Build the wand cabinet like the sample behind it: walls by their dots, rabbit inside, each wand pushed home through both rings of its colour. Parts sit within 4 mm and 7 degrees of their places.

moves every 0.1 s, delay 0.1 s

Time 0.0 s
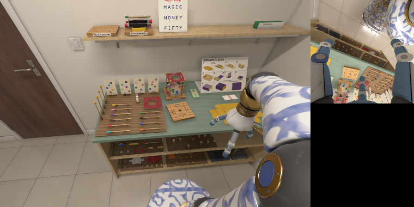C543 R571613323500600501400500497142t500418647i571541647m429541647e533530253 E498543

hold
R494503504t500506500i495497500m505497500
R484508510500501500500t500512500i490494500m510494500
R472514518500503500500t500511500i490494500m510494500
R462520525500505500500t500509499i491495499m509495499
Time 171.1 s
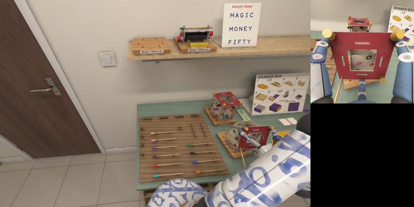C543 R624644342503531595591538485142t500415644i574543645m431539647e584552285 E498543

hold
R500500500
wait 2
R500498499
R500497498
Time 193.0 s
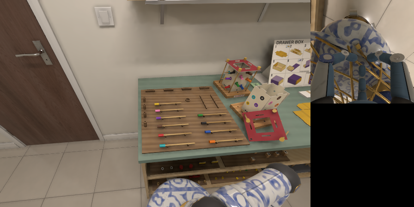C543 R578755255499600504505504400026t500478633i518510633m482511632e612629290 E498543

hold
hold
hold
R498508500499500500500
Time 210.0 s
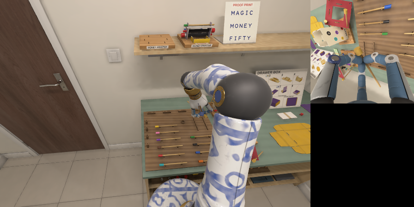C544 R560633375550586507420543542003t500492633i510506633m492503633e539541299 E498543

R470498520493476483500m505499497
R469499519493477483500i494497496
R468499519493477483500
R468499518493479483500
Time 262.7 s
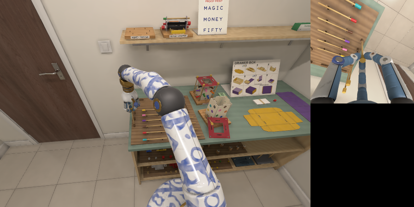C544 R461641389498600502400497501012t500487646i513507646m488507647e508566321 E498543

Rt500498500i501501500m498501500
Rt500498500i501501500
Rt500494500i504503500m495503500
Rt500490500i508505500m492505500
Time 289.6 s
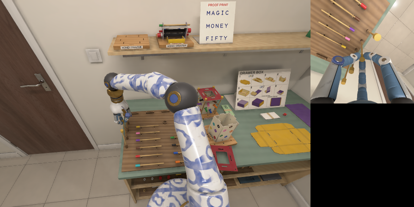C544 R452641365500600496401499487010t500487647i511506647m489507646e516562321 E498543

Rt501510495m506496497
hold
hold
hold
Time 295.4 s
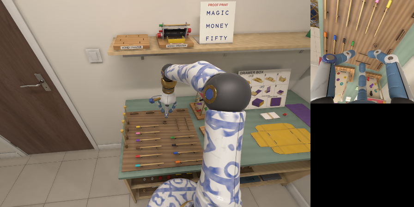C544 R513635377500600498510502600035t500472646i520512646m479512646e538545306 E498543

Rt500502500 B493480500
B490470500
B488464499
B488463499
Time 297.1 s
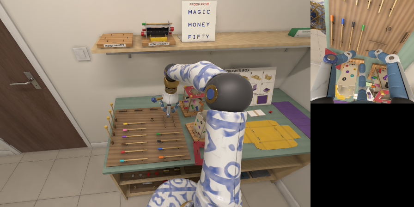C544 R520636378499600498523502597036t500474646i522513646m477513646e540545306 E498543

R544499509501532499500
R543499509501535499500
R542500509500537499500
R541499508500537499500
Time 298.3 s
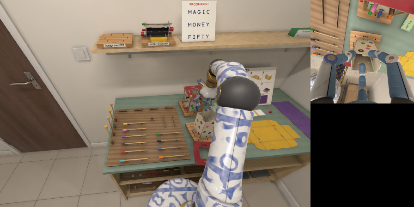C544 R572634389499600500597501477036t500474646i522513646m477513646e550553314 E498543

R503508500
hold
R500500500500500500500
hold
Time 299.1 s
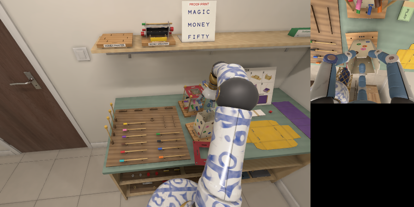C543 R574639390500600501595500468034t500475646i522513646m478513646e551554315 E498543

R499515501t500504500i496498500m504498500
R500509500t500502499i497498499m503498499
R500503500t500505498i493496497m507496497
Rt500501500i499499500m501500500
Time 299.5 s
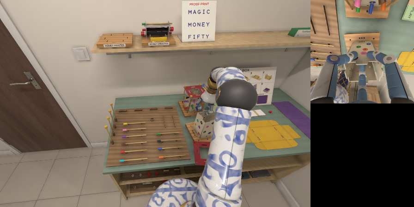C544 R574645390500600501595500468024t500479646i517510646m483510646e551556316 E498543

R500499500t500503500i497498499m503498499
Rt500501502i500500502m500500502
Rt500503501i498499501m501499501
Rt500504500m502499501
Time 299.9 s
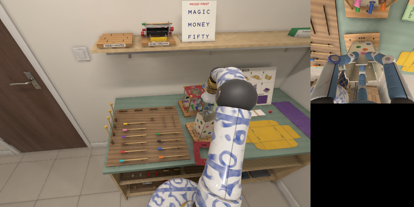C544 R574645390500600501595500468018t500482646i514508646m485509646e551556316 E498543

Rt500505500i497498501m503498501
Rt500505500i496498500m504498500
Rt500504500i496498500m504497500
Rt500505500i495497500m505497500
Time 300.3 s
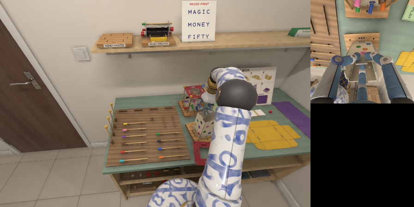C544 R574645390500600501595500468010t500488647i511507647m488507647e551556316 E498543

Rt500505500i496497500m504497500
Rt500505500i495497500m500500499
Rt500501500i496498499m502499499
Rt500503498i495498497m507496496
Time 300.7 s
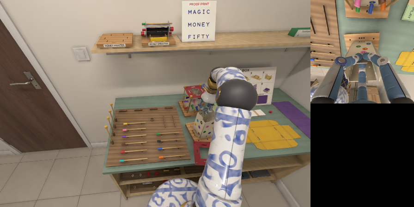C544 R574644390500600501595500468004t500492647i508504648m489506647e551555316 E498543

Rt500506496i491495494m512493494
Ri491496494
hold
Rt500506497
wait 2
R500500501
R499501502
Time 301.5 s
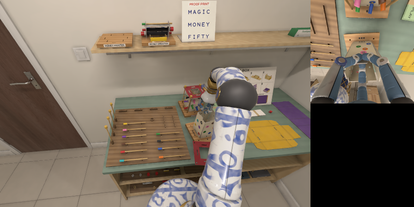C544 R574645390500600501595500468001t500492646i507503646m491505647e551556316 E498543

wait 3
Rt500503499i496499498m505497498
R500500500t500499500i499500500m501500500
Ri501500500m499500500
Rt500498500i501501500m499501500
Rt500498500i502501500m498501500
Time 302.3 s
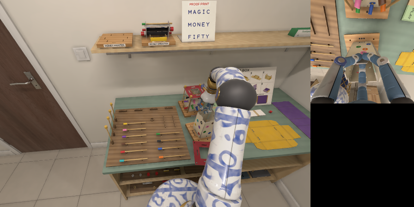C544 R573645390500600501595500468006t500490647i509504647m489507647e551556316 E498543

Rt500497500i503502500m498501500
Rt500497500m497501499
Ri502502500m499500499
hold
Rt500499500m501500500
hold
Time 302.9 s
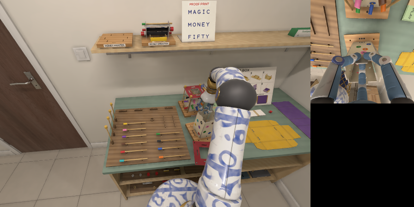C544 R573645390500600501595500468011t500487647i512506647m488507647e551556316 E498543

Ri500501500
Rt500496500i504503500m497502500
hold
Rm497501500
hold
Rt500499500
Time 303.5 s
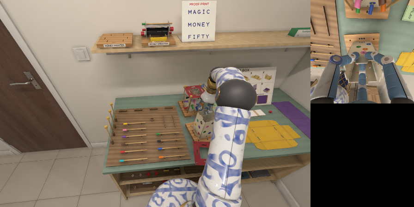C544 R573645390500600501595500468019t500483647i515509647m485509647e551556316 E498543

hold
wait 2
R500499499t500503500i497499500m502499500
Rt500505500i496498500m504498500
Rt500505500i496497500m504498500
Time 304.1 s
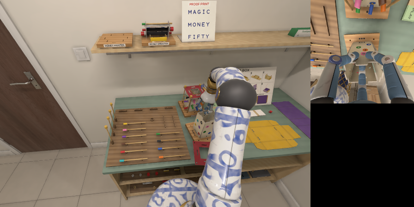C544 R573645390500600501595500468017t500484647i514509647m485508647e551556316 E498543

Rt500505500i495497500m505498500
Rt500505500i495497500m505497500
Rt500505500i495497500m505497500
Rt500505500i495497500m501499500
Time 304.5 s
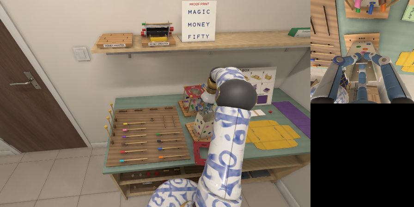C544 R573645390500600501595500468006t500490647i510505647m490506647e551556316 E498543

Rt500501500i496498499m502499499
Rt500504498i494498497m507496496
Rt500506496i491496494m512493493
hold
Rt500507496i491496495
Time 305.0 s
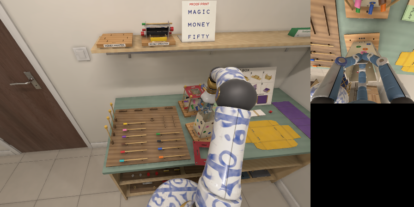C544 R573645390500600501595500468001t500492646i507503647m491505647e551556316 E498543

Rt500507497m510494495
hold
Ri491497496m510493495
hold
R500500500
hold
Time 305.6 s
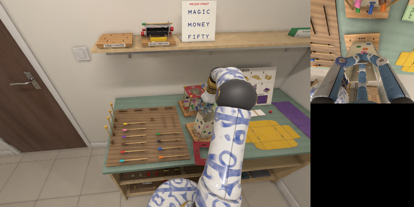C543 R573645390500600501595500468003t500492647i508503647m490506648e551556316 E498543

R500501500
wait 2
Rt500505497i493498496m508495495
Rt500502499i498499499m503498499
Rt500499500i501500500m499500500
Rt500499500i501501500m499501500
Rt500498500i502501500m498501500
Rt500497500i502502500
Rt500495500i504503500m497502500
Ri503502500
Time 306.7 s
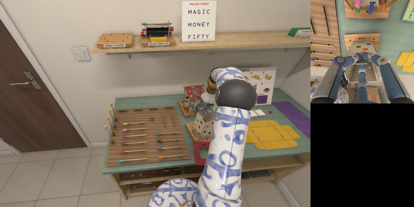C544 R573645390500600501595500468009t500488647i510505647m488507648e551556316 E498543

Rt500498500i502502500m499500499
Rm501499499
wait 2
Rt500498500i502501500m498501500
Rt500496500i503502500m497502500
hold
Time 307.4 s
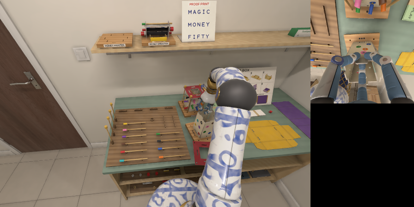C544 R573645390500600501595500468015t500484647i513508647m486508647e551556316 E498543

hold
hold
hold
Rt500497500i503502500m497502500
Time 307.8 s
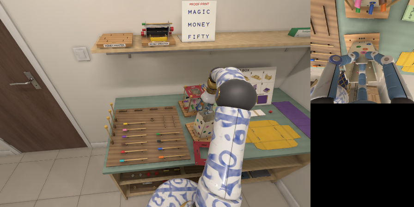C544 R573645390500600501595500468019t500482647i515509647m485509647e551556316 E498543

hold
hold
hold
hold
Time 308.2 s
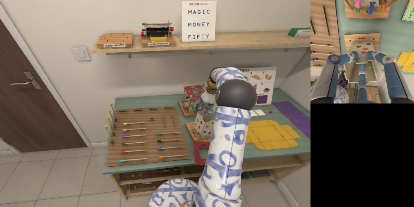C544 R573645390500600501595500468025t500479647i518510647m482511647e551556316 E498543

hold
R500487500t500495500i504502500m496502500
R500476500500498500500
R501478499500485500500
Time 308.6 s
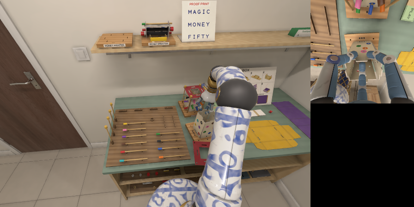C544 R573640390500600501595500470032t500476647i520512647m480512647e551554315 E498543

R502487499500471500500
R504494498500461500500
R505497497500455500500
R506498496500451500500
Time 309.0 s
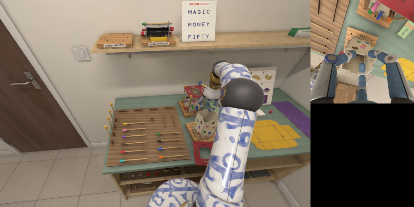C544 R575636389500600501597500522035t500474647i522512647m478513647e554553313 E498543

R506499496500450500500
R506499496500450500500
R506499496499451500500
R507499496499452500500e514501495
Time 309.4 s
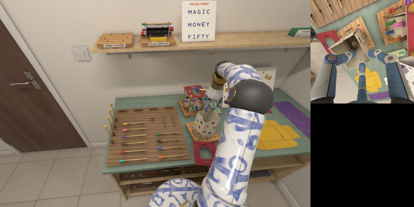C544 R577636388500600501557499582035t500474647i522512647m478513647e558553311 E498543

R507499496500451500500e515501494
R506499496500451500500e513501494
R505498496500450500500
R506499496500451500500
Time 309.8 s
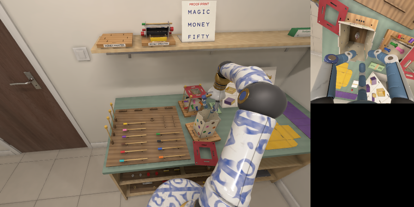C544 R580635386500600501487499599035t500474647i522512647m478513647e564553308 E498543

R507499496500452500500
R506499496499452500500
R506500496499450500500
R506500497500451500500
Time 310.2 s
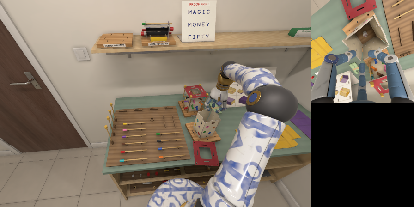C544 R583635384500600500424500565035t500474647i522512647m478513647e569554306 E498543

R506500497500451500500
R505500496500451500500
R506500496500452500500e515505494
R506499496500451500500
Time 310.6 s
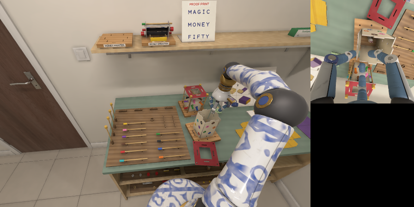C544 R585635383500600501400500498035t500474647i522512647m478513647e574556303 E498543

R507499496500451500500
R506498496500451500500
R506498496499452500500
R505499497499453500500
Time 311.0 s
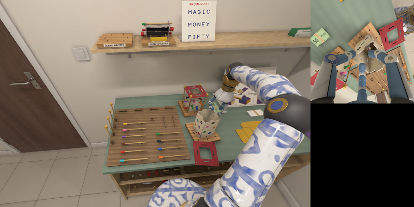C543 R588635381500600500427500432035t500474647i522512647m478513647e580558301 E498543

R504501498500457500500
R502506498500469500500
R501509499500482500500
R500506500500491500500
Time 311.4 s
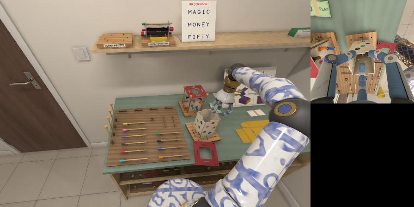C544 R589637380500600500466500406035t500474647i522512647m478513647e583560300 E498543

R500502500
hold
hold
R500508500t500506500i496498500m505497500
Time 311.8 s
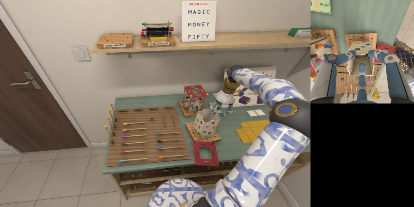C544 R589637380500600500469500405035t500474647i522512647m478513647e583560300 E498543

R500515500t500504499i494497498m505497498
R501518500t500502500i497498500m502499500
R501515499t500502499i497498499m502499499
R500509499t500505498i495497498m506497498
